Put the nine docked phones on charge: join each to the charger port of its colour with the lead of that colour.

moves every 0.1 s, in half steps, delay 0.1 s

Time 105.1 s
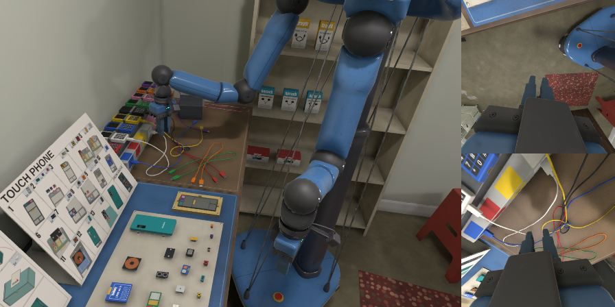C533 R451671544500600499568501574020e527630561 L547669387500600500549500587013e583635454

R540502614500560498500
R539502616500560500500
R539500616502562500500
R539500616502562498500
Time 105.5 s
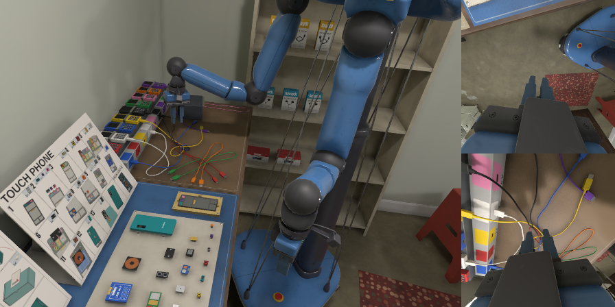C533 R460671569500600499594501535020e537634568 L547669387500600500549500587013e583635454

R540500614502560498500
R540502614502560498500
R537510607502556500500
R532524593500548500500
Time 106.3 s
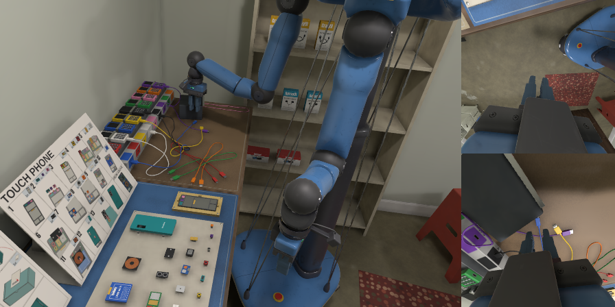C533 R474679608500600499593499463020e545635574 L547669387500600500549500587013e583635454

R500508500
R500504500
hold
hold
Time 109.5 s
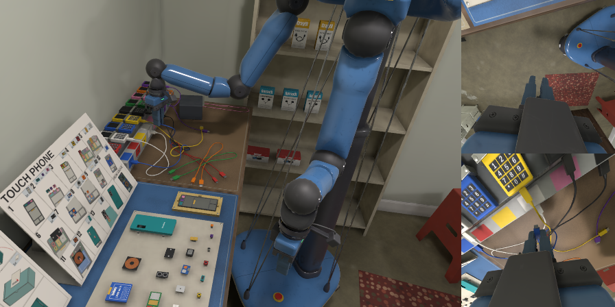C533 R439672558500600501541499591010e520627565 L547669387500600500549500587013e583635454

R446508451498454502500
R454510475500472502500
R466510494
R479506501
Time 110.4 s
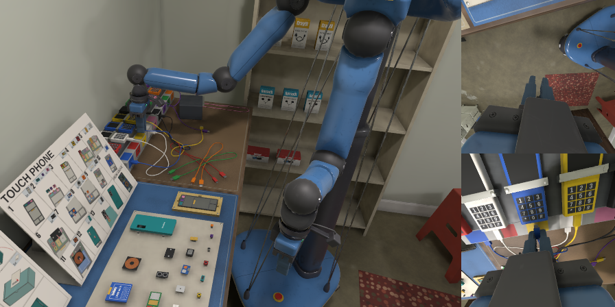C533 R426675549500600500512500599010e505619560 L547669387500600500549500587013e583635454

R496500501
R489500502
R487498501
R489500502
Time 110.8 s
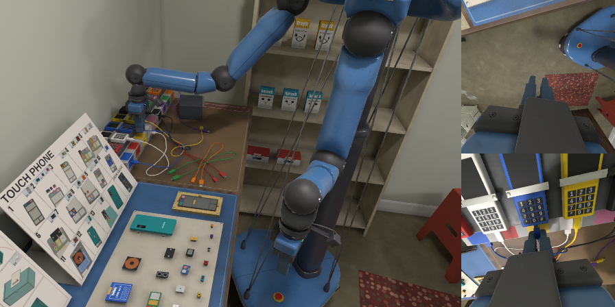C533 R425675549500600500512500599010e504618560 L547669387500600500549500587013e583635454

R489500502
R485500503500500502500
R477500503499500504500
R470500504501500506500
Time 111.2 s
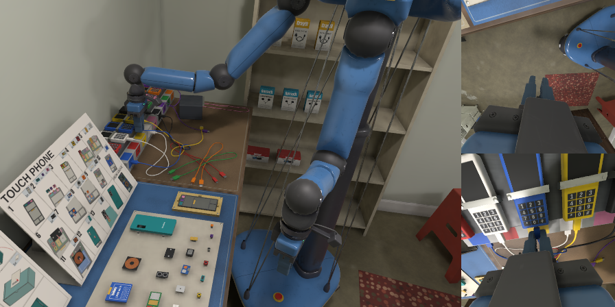C533 R424675549501600500511500599010e502616560 L548669387500600500549500587013e583635454

R466500505500500508500
R466500505
R466500505500500508500
R469500503
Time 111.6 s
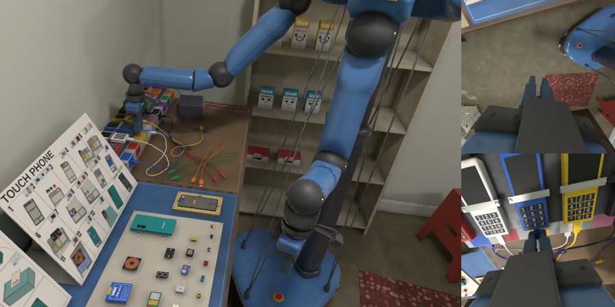C533 R423675549501600500511500599010e500615560 L549669387499600500549500587013e583635454

R481500502501500506500
R491500502499500504500
R498500502500500502500
R500500500
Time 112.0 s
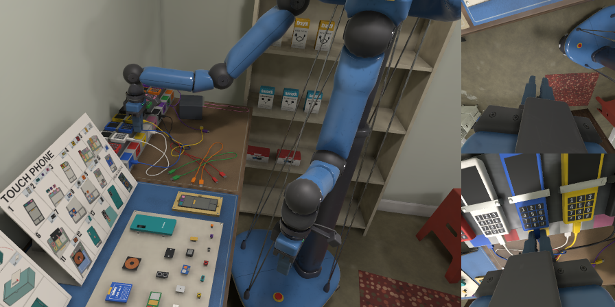C533 R423675549501600500511500599010e501616560 L547669387500600500549500587013e583635454

R500500500
hold
hold
hold
R502500500
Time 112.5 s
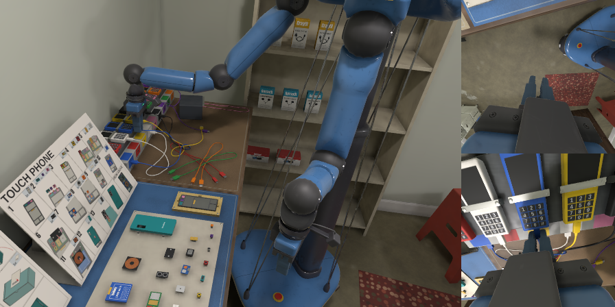C533 R423675549500600500511500599010e502617560 L547669387500600500549500587013e583635454

R504500499
hold
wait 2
R504500499500500498510
hold
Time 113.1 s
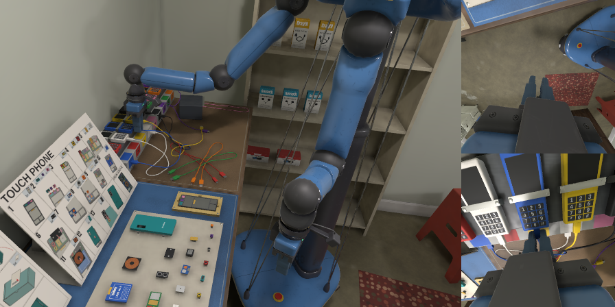C533 R423675549499600500511500599010e503617560 L547669387500600500549500587013e583635454

hold
hold
hold
R502498500
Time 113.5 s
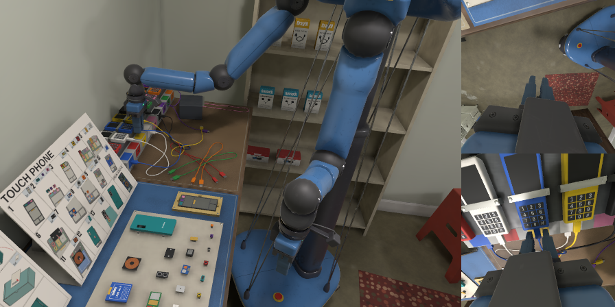C533 R424675549500600500511500599020e503617560 L547669387500600500549500587013e583635454

R506490501500502500504
R518476502
R536472514500512500500
R555482537498532500500
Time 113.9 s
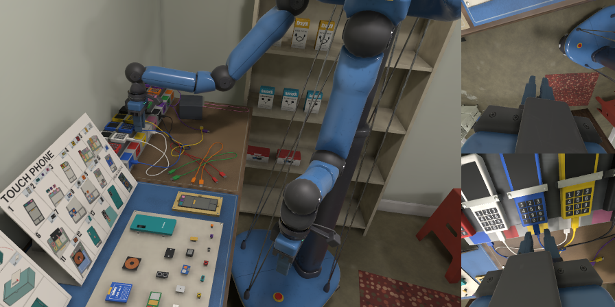C533 R425672549500600500512500599024e505618560 L547669387500600500549500587013e583635454

R573494560498550500500
R586500575500560500500
R592502580500566498500
R594504581500568498500
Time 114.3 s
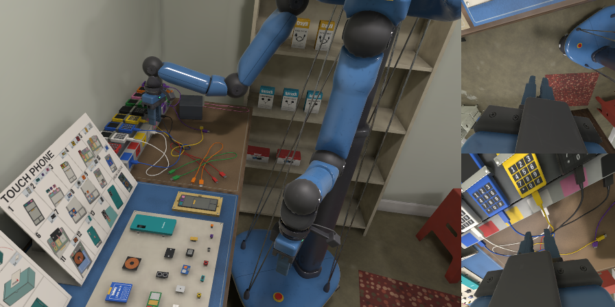C533 R441670561499600500545501589024e519627566 L547669387500600500549500587013e583635454

R592504582500568498500
R592504582500568498500
R592508580502568498500
R591514580502566500500
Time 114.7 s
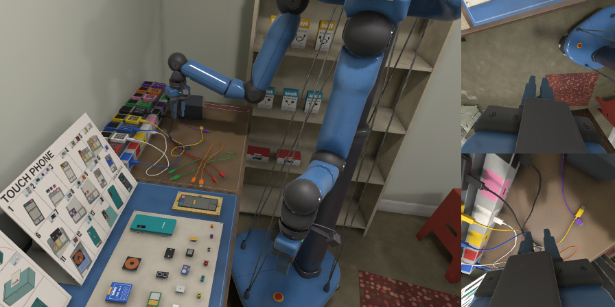C533 R461671579500600499584501555024e538634571 L547669387500600500549500587013e583635454

R580526572500560500500
R565540556500548498500
R544544541500534498500
R527534525502522498500
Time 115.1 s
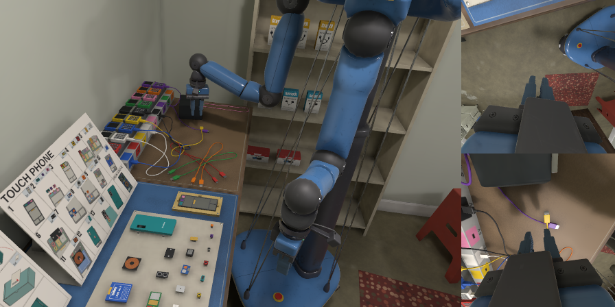C533 R479676594500600499599501513024e553636570 L547669387500600500549500587013e583635454

R513520513502512500500
R507510506
R503504503
hold
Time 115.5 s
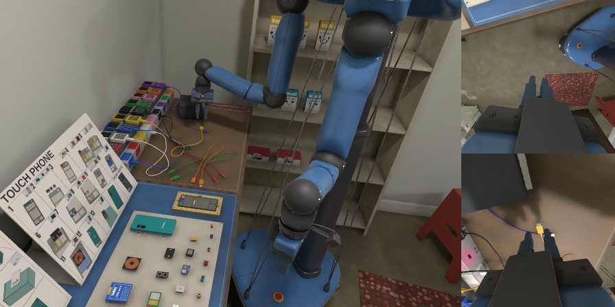C533 R483681598499600500600501502024e557636569 L547669387500600500549500587013e583635454

hold
hold
R500518498500494498500
R501536496500490498500
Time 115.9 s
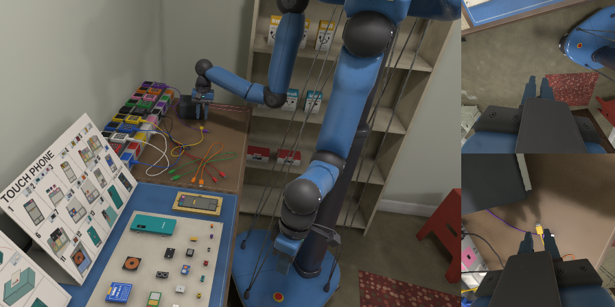C533 R483682598500600500600500503024e557636569 L547669387500600500549500587013e583635454

R501548496500492500500
R502550498500492500500
R502538498
R500522500
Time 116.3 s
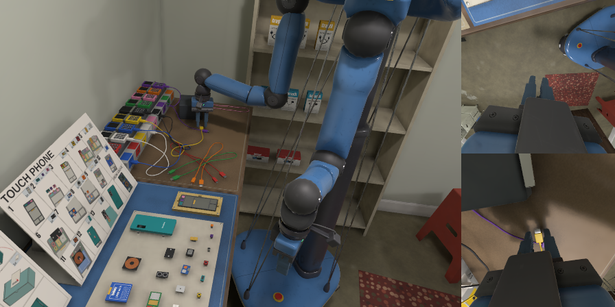C533 R483693597501600500600499510024e557636568 L547669387500600500549500587013e583635454

hold
R500502500
R502500492
R502498484
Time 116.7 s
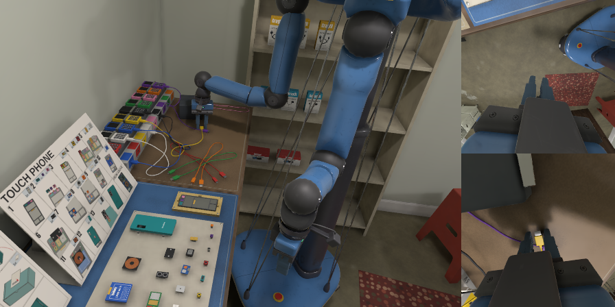C533 R483695597500600500600499510024e558636568 L547669387500600500549500587013e583635454

R502498480
R502500482
R500500490
hold
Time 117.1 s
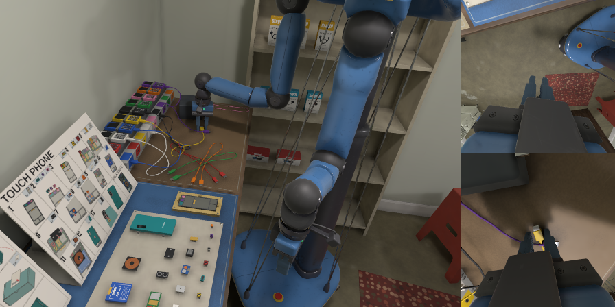C533 R484694593500600500600499510024e559636568 L547669387500600500549500587013e583635454

hold
hold
R501500496
R501500494500500500475
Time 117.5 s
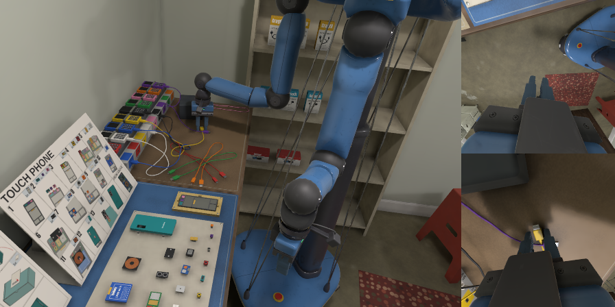C533 R484694593500600500600499510024e559636568 L547669387500600500549500587013e583635454

R501500494
hold
hold
hold
hold
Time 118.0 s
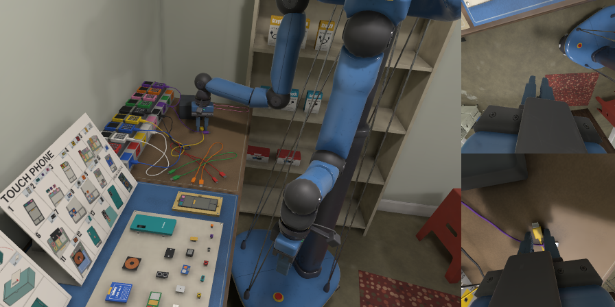C533 R484695592500600500600500510024e560636568 L547669387500600500549500587013e583635454

hold
hold
hold
hold
hold
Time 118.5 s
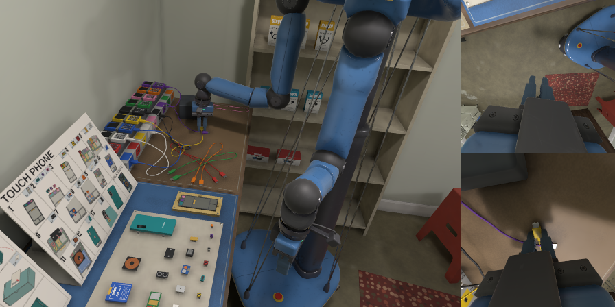C533 R484695592501600500600499510015e560636568 L547669387500600500549500587013e583635454

hold
R498480500
R495458495500496500500
R482440480500484500500
R468430462500470500500
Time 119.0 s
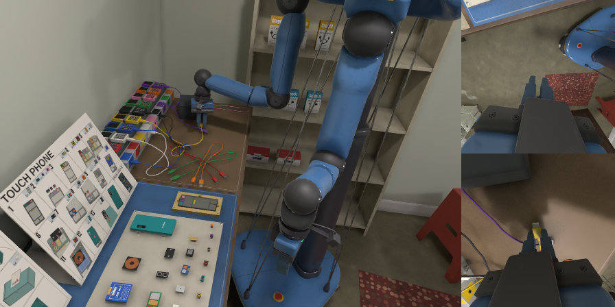C533 R483688591500600500599500513015e559636568 L547669387500600500549500587013e583635454

R453426444498460500500
R443430434498452500500
R433452423500444500500
R427476414498438500500
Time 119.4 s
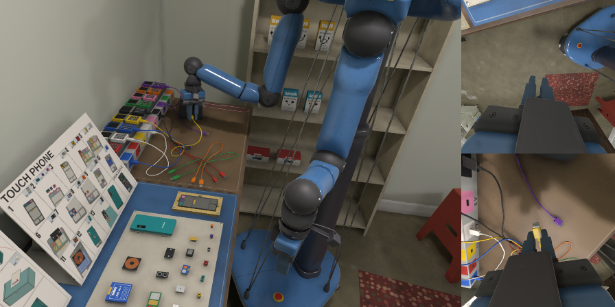C533 R472673578500600501590500545015e550636569 L547669387500600500549500587013e583635454

R426490409498434500500
R426498409498432500500
R424500411498434502500
R425500413500436502500
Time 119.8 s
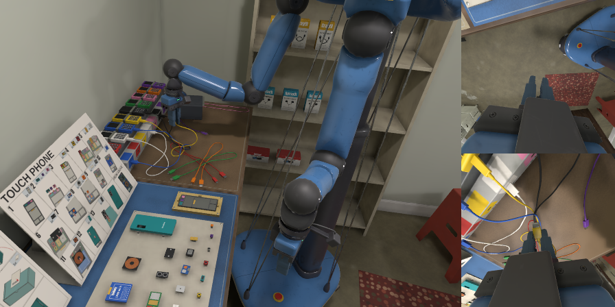C533 R455671558501600500556499583015e534633566 L547669387500600500549500587013e583635454

R434502421500442502500
R444506432498450502500
R460514452498464500500
R477520474500480500500
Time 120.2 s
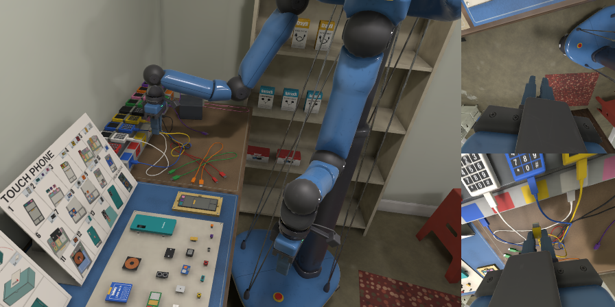C533 R441672541501600500517500598015e519627560 L547669387500600500549500587013e583635454

R490522490500492502500
R494524499
R491538502
R487552505
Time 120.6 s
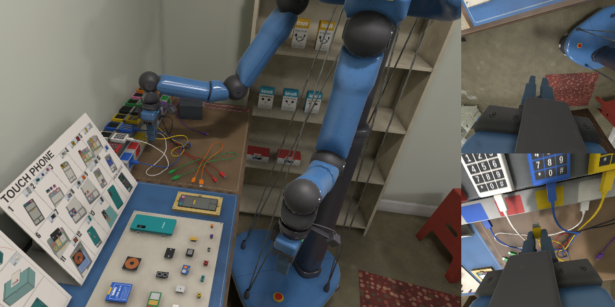C533 R439678539500600500511500599015e516625558 L547669387500600500549500587013e583635454

R488548518
R491532531
R498516534
R503506531
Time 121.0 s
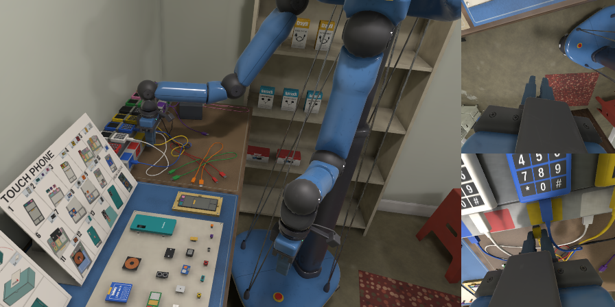C533 R436687543500600500511500599015e514624559 L547670387500600500549500587013e583635454

R503500521
R502498509
hold
hold
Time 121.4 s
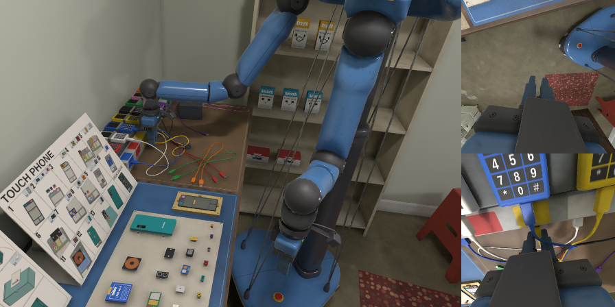C533 R437687547500600500511500599015e515625561 L547669387500600500549500587013e583635454

R498498502
R497498503
R493498503
R489500502
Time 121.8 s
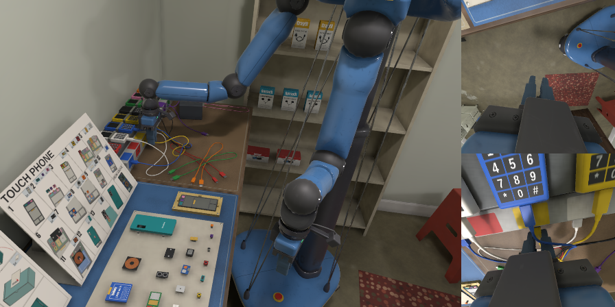C533 R436687548500600500511500599015e515625561 L547669387500600500549500587013e583635454

R487500501
R481500502
R477500503
R470500504501500506500
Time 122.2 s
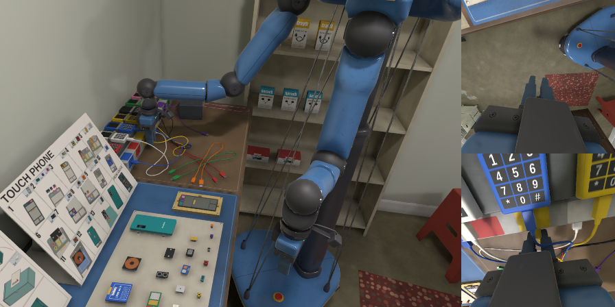C533 R435687548501600500511500599014e513624561 L548669387500600500549500587013e583635454

R468500505
R470500506501500506500
R470500504
R472500504
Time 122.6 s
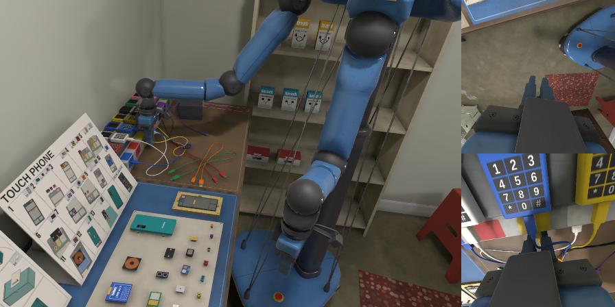C533 R434687548501600500511500599014e511622561 L548669387500600500549500587013e583635454

R481500502501500504500
R491500502
R498500502500500502500
R500500500
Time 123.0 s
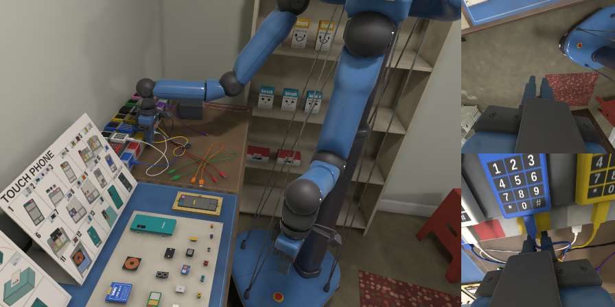C533 R434687548500600500511500599014e512623561 L547669387500600500549500587013e583635454

hold
hold
hold
R502500500
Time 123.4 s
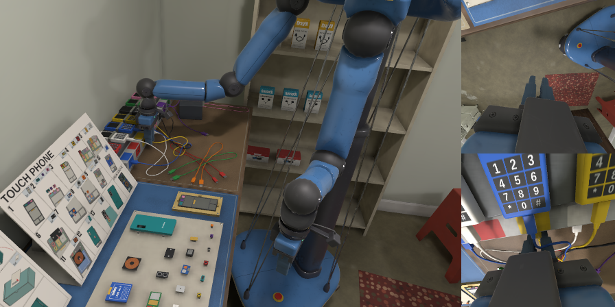C533 R434687548500600500511500599014e512624561 L547669387500600500549500587013e583635454

hold
R504500501
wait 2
R504500501500500498510
hold
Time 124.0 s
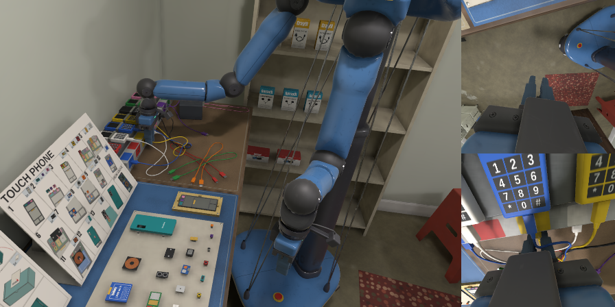C533 R434687548500600500511500599014e513624561 L547669387500600500549500587013e583635454

hold
hold
R511494498500500500537
R525486498
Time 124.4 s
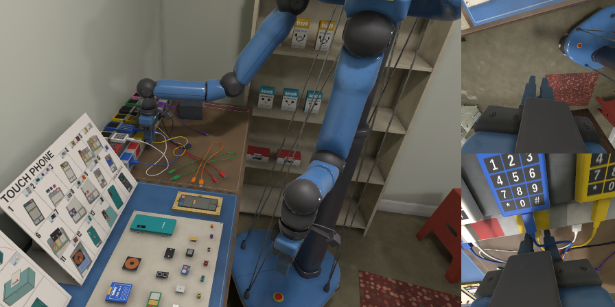C533 R435687548500600500511500599031e513624561 L547669387500600500549500587013e583635454

R538468496
R544442496
R537434517
R521444554500496498500
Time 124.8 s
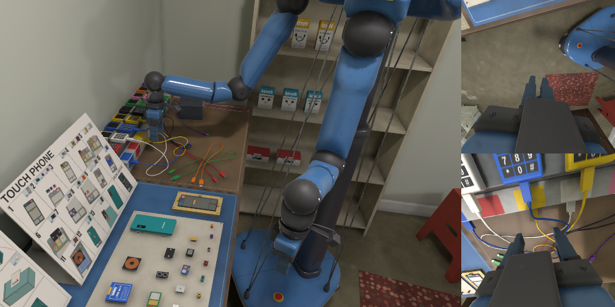C533 R443678547500600500511500599061e520627561 L547669387500600500549500587013e583635454

R508462584501494496500
R502484599499494494500
R503498603499494494500
R504500601501494494500
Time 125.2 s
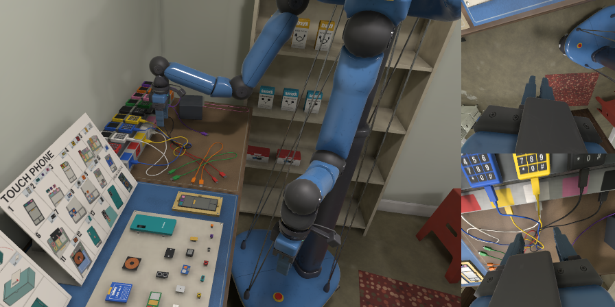C533 R445671566503600499507500600061e522628567 L547669387500600500549500587013e583635454

R506498602501494496500
R506498600501492496500
R506500600501492496500
R504500601501494496500
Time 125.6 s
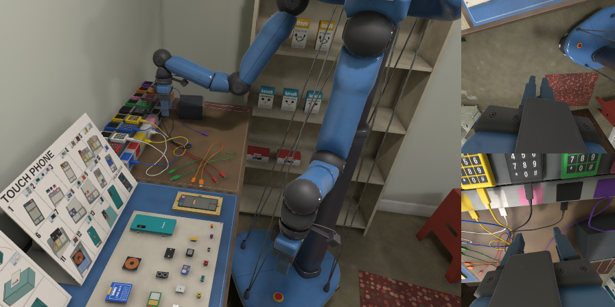C533 R446671589506600500501500600061e520627574 L547669387500600500549500587013e583635454

R504500601501494496500
R506498602501494496500
R506500600501494496500
R504498599501494496500
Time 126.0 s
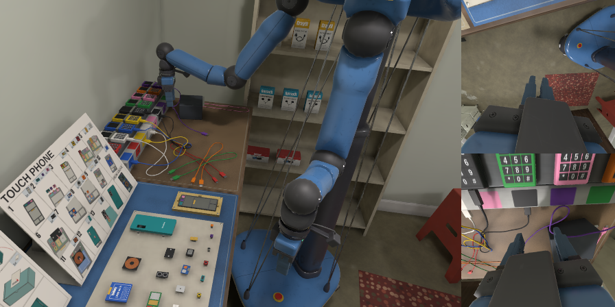C533 R447671612509600500497501600061e516625583 L547669387500600500549500587013e583635454

R505510585503494497500
R504532562503496497500
R502552535
R499562512
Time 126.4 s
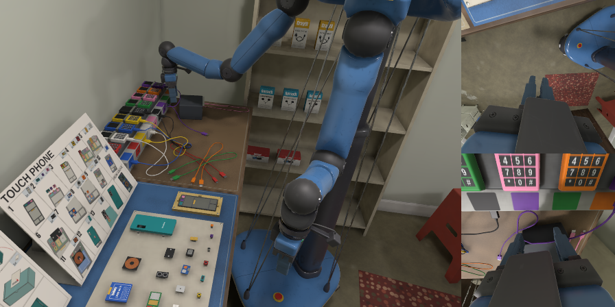C533 R448676628512599501493500600061e512620591 L547669387500600500549500587013e583635454

R500562500
R500550498
R500530498
hold
